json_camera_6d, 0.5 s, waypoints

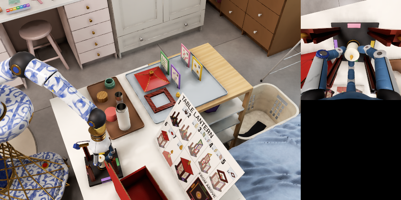R -212 256 1266, -4 75 67, 23 -64 73, 32, tips 0 -22 146, 22 15 146, -20 13 146. Base. Camera 1195, -4 -65 -75
{"arm": {"position": [-0.212, 0.256, 1.266], "rotation": [-0.973, -0.180, 0.146, 0.228, -0.642, 0.732], "gripper": 0.032, "thumb": [0.000, -0.022, 0.146], "index": [0.022, 0.015, 0.146], "middle": [-0.020, 0.013, 0.146]}, "base": [0.000, 0.000, 0.000]}

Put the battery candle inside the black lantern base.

{"arm": {"position": [-0.212, 0.259, 1.269], "rotation": [-0.973, -0.179, 0.146, 0.228, -0.642, 0.732], "gripper": 0.017, "thumb": [-0.001, -0.013, 0.143], "index": [0.004, 0.006, 0.138], "middle": [-0.003, 0.006, 0.138]}, "base": [0.000, 0.000, 0.000]}
